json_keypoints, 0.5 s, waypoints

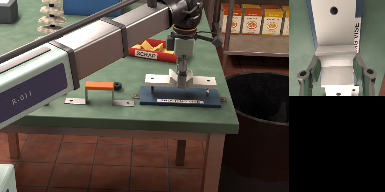R 575 -493 63, 0 0 -100, -100 0 0, 53. Base. Camera -663 -397 653, 89 0 -46, 2 -100 4
{"arm": {"points": [574.1, -493.3, 183.2, 611.3, -493.3, 63.4, 538.0, -493.5, 63.1]}, "base": [0.0, 0.0, 0.000]}

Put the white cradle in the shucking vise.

{"arm": {"points": [574.1, -493.3, 157.6, 606.4, -493.3, 37.7, 542.9, -493.5, 37.4]}, "base": [0.0, 0.1, 0.000]}
